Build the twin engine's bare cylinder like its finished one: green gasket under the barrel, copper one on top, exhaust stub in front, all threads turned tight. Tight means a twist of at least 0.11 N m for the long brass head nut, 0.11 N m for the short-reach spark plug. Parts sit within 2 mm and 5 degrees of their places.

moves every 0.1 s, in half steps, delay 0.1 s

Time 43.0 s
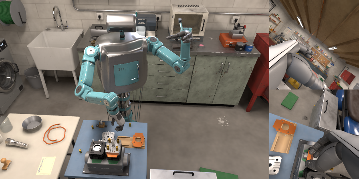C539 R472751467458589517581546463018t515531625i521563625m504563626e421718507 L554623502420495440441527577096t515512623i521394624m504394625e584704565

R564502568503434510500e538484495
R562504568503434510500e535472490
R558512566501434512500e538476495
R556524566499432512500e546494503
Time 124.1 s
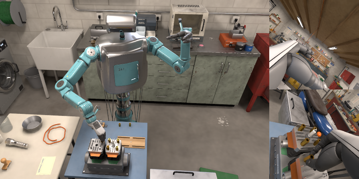C539 R448764450499600500566500425006t516532624i516561625m507545570e382718519 L554623502420495440441527577096t515512623i521394624m504394625e584704565

R500502500t495498499i505502500
Rt490502499i510498500
Rt488505500i511495500
Rt492507500i507494500
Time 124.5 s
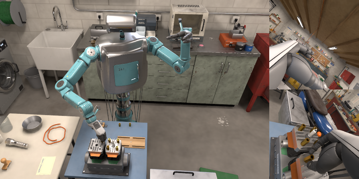C539 R448765450499600500566500425006t506532624i525561625m507545570e382718519 L554623502420495440441527577096t515512623i521394624m504394625e584704565

Rt500508500i501493499
Rt506510499i495490498
Rt509511498i494488496
Rt510506499i496493498
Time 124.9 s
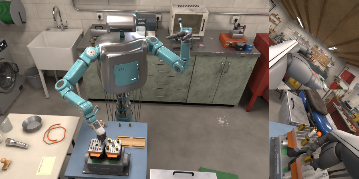C539 R448765450499600500566500425000t506539624i525554625m507545570e382718519 L554623502420495440441527577096t515512623i521394624m504394625e584704565

hold
Ri496493497
Rt509508497
Rt510508497i496492496
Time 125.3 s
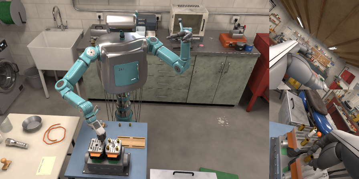C539 R448764450500600500566500425000t508537624i522556626m507545570e382718519 L554623502420495440441527577096t515512623i521394624m504394625e584704565

Rt510509496i496491496
Rt509510496
Rt508511496i498490496
Rt507512496
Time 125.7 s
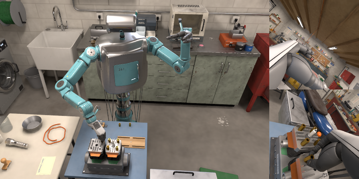C539 R448765449500600500566500425002t513534624i518558626m507545570e382719519 L554623502420495440441527577096t515512623i521394624m504394625e584704565

Rt503499500i498502500
Rt502496500i498505500
Rt501496500i499505500
Rt497497500i503503500
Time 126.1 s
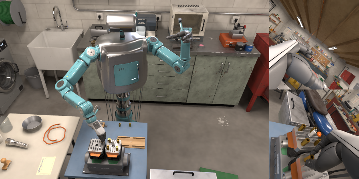C539 R448765450499600500566500425008t516531624i515562625m507545570e382719519 L554623502420495440441527577096t515512623i521394624m504394625e584704565

Rt491501500i508500500
Rt488504500i511496500
Rt490506500i510494500
Rt497507499i504493499
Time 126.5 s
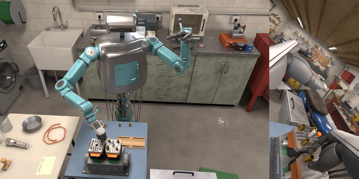C539 R448765450499600500566500425004t504533624i527560626m507545570e382719519 L554623502420495440441527577096t515512623i521394624m504394625e584704565

Rt504509499i497491498
Rt509511498i494489497
Rt510507499i495492498
hold
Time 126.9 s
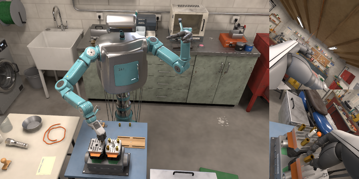C539 R448764450499600500566500425000t506539624i525554625m507545570e382718519 L554623502420495440441527577096t515512623i521394624m504394625e584704565

Rt509506499
Rt509507498i496492497
Ri496492496
Rt510509497i496492496
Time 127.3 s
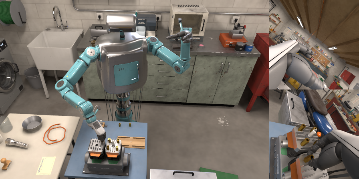C539 R448764449500600500566500425000t509536624i522556626m507545570e382718519 L554623502420495440441527577096t515512623i521394624m504394625e584704565

Rt510510496i497491496
Rt509511496i497490496
hold
Rt503500500i497501500
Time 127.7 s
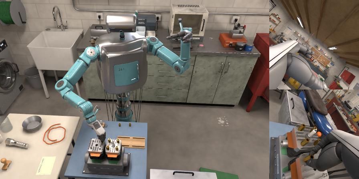C539 R448765449500600500566500425002t514534624i517558626m507545570e382718519 L554623502420495440441527577096t515512623i521394624m504394625e584704565

Rt502497500i498503500
Rt502496500i499505500
Rt499497499i502504499
Rt493499500i506501500
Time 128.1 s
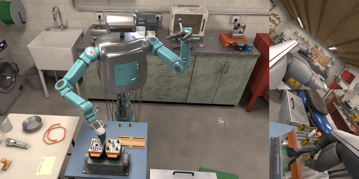C539 R448765450499600500566500425008t516531624i516562625m507545570e382719519 L554623502420495440441527577096t515512623i521394624m504394625e584704565

Rt489503500i510498500
Rt489506500i511494500
Rt494507499i506494499
Rt501508499i499492499
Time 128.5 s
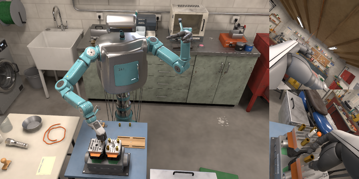C539 R448765450499600500566500425001t504535624i528558625m507545570e382719519 L554623502420495440441527577096t515512623i521394624m504394625e584704565

Rt507510499i495490498
Rt509510498i494489497
Rt509506500i496493498
Rt509506499
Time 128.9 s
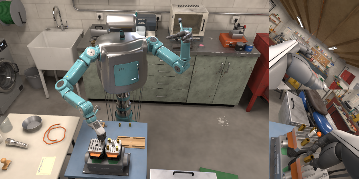C539 R448764450500600500566500425000t506539624i524554626m507545570e382718519 L554623502420495440441527577096t515512623i521394624m504394625e584704565

Ri498493497
Rt509507498
hold
Ri497492497
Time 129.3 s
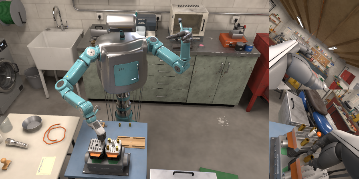C539 R448764449499600500566500425000t508537624i524555626m507545570e382718519 L554623502420495440441527577096t515512623i521394624m504394625e584704565

Rt508508498
hold
Ri498492497
Rt504508497
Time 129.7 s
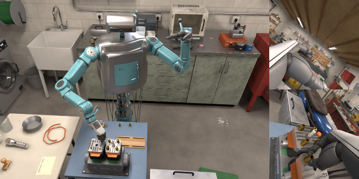C539 R448764449500600500566500425000t509536624i522556626m507545570e382718519 L554623502420495440441527577096t515512623i521394624m504394625e584704565

Rt500502499i501499499
Rt497497499i504503499
Rt498496500i503504500
Rt501496500i499505500
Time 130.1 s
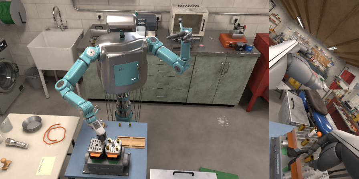C539 R448765450499600500566500425003t507534624i525559625m507545570e382719519 L554623502420495440441527577096t515512623i521394624m504394625e584704565

Rt505496500i495504500
Rt508497500i493503500
Rt499500500i501500500
Rt500500501i498500500m500500502
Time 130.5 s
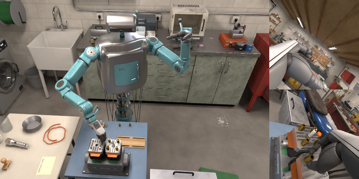C539 R448765450499600500566500425009t512530624i520563625m507545570e382719519 L554623502420495440441527577096t515512623i521394624m504394625e584704565

Rt503500501i497501500m500499504
Rt505499500
R500500500500498500500t503499500i497501500
R500500500500490500500i498501500
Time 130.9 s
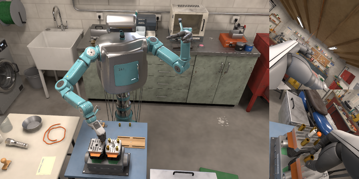C539 R448765450499600500566500425009t515530624i517564625m507543574e382718519 L554623502420495440441527577096t515512623i521394624m504394625e584704565

R500500500500484500500
R500500500500482498500
R500500500500486498500
hold
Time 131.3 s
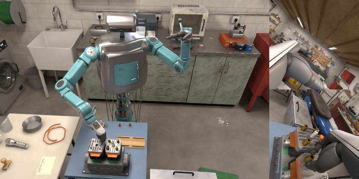C539 R448765450500600500574500433010t515530624i515564625m507544574e382718519 L554623502420495440441527577096t515512623i521394624m504394625e584704565

hold
Rt501502500i500498500
Rt500506500i500495500
Ri500495500
Rt500503500i500495500
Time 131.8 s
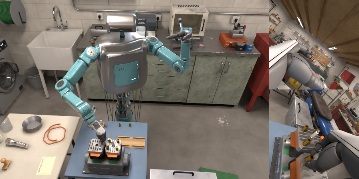C539 R448765450500600500575500434006t515532625i515561626m507544574e382718519 L554623502420495440441527577096t515512623i521394624m504394625e584704565

Rt500503499i500497499
Rt501509497i501492497m500500499
Rt502515495i503486495m500500497
Rt502517494i503485494
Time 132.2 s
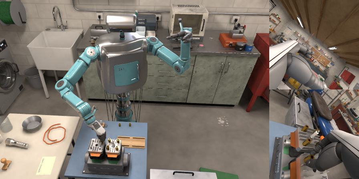C539 R448765450500600500575500434003t515534624i516560625m507544573e382718519 L554623502420495440441527577096t515512623i521394624m504394625e584704565

Rm500500497
Rm500500497
Rm500500497
Rm500500497
hold
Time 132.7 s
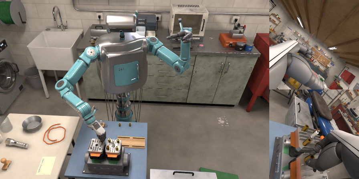C539 R448765450500600500575500434002t515535624i517559625m507544568e382718519 L554623502420495440441527577096t515512623i521394624m504394625e584704565

Rt502515495m500500497
hold
Rm500500497
hold
hold
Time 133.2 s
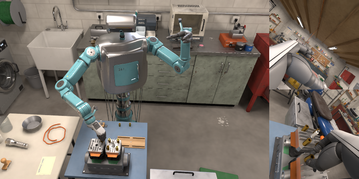C539 R448765450500600500575500434002t515535624i517559625m507544563e382718519 L554623502420495440441527577096t515512623i521394624m504394625e584704565

Rm500501499
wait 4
Rt501511496i501489496m500500501
Rt500498500i500502500m500500502
Rt499495500i501505500m500500503
Rt496497500i505503500
Rt491501500i508500500m500500502
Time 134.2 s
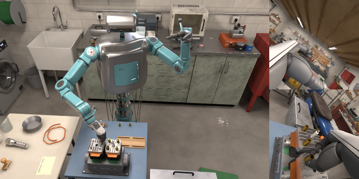C539 R448765450500600500575500434008t514531624i517562625m507545565e382718519 L554623502420495440441527577096t515512623i521394624m504394625e584704565

Rt489505500i510496500m500500502
Rt492507500i507494500
Rt500508500i502492499m500500502
Rt508512499i495488497
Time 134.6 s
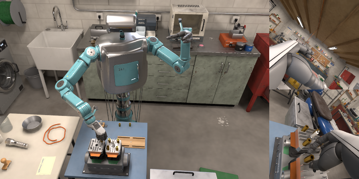C539 R448765450500600500575500434000t503536624i528558625m507545567e382718519 L554623502420495440441527577096t515512623i521394624m504394625e584704565

Rt513514497i493485495
Rt514509498i494490496
Rt514509498
R500500500t513510497
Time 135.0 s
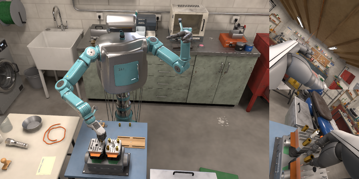C539 R448764449500600500575500434000t508538625i524555625m507545569e382718519 L554623502420495440441527577096t515512623i521394624m504394625e584704565

Rt511513496m500500501
Rt511514495i497487494
Rt510515493i497486493
Rt510516493i497485493
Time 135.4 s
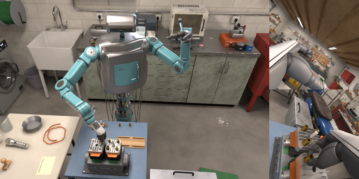C539 R448764449500600500575500434000t512536625i521557625m507545569e382718519 L554623502420495440441527577096t515512623i521394624m504394625e584704565

Rt509517493
hold
Rt501497500i498504501
Rt500494501i498507501
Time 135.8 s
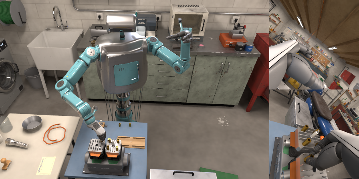C539 R448765450500600500575500434000t518538624i517555624m507545570e382718519 L554623502420495440441527577096t515512623i521394624m504394625e584704565

Rt499493501i498508501
Rt497495500i501505500
Rt492499500i507501500
Rt488503500i511497500
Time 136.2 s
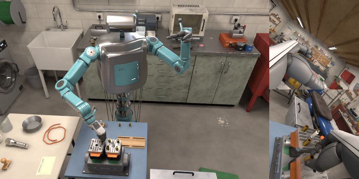C539 R448765450500600500575500434009t515530624i517563625m507545570e382718519 L554623502420495440441527577096t515512623i521394624m504394625e584704565

Rt488506500i511494500
Rt495508499i505493499
Rt504511499i498490498
Rt511514497i493486495
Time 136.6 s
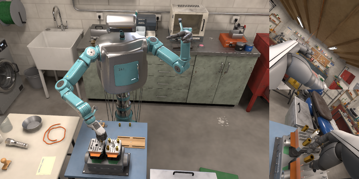C539 R448765450500600500575500434000t504537624i528556625m507545570e382718519 L554623502420495440441527577096t515512623i521394624m504394625e584704565

Rt512514497i493486495
Rt513508498i495490496
Rt513509498i496490496
Rt513511497
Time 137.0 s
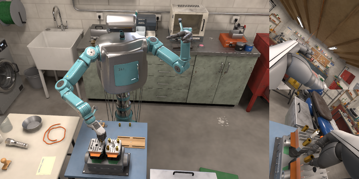C539 R448764450500600500575500434000t507538624i523555625m507545570e382718519 L554623502420495440441527577096t515512623i521394624m504394625e584704565

Rt513513495i497488494
Rt512514494i496487493
Rt512515494
Rt511516494i498485494
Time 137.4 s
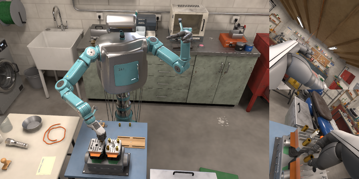C539 R448765450500600500575500434000t511536624i519557625m507545570e383718519 L554623502420495440441527577096t515512623i521394624m504394625e584704565

Rt510518493
hold
Rt506498500i499503500
Rt505495500i498506500
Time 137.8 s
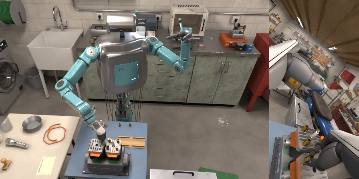C539 R448765450500600500575500434002t512535624i517558625m507545570e383718519 L554623502420495440441527577096t515512623i521394624m504394625e584704565

Rt503496500i499505500
Rt495498500i504502500
Rt489502500i510498500
Rt488505500i512495500
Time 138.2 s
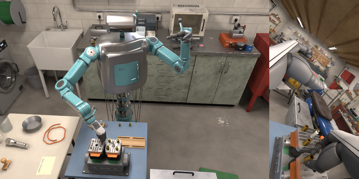C539 R448765450500600500575500434009t513530624i518563625m507545570e382718519 L554623502420495440441527577096t515512623i521394624m504394625e584704565

Rt492507500i508494500
Rt501509499i501491498
Rt509513498i495487496
Rt513515497i493485495
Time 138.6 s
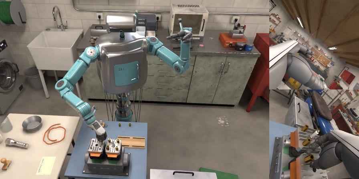C539 R448765450500600500575500434000t505538624i527554624m507545570e382718519 L554623502420495440441527577096t515512623i521394624m504394625e584704565

Rt514509498i495490496
Rt514509498i495490496
Rt514510497i495490495
Rt513513496i495489494
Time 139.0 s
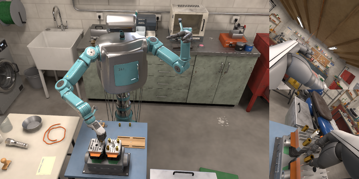C539 R448764450500600500575500434000t509536625i524554625m507545570e382718519 L554623502420495440441527577096t515512623i521394624m504394625e584704565

Rt510515494
Rt509516493i497488494
Rt509517493
Rt508518493
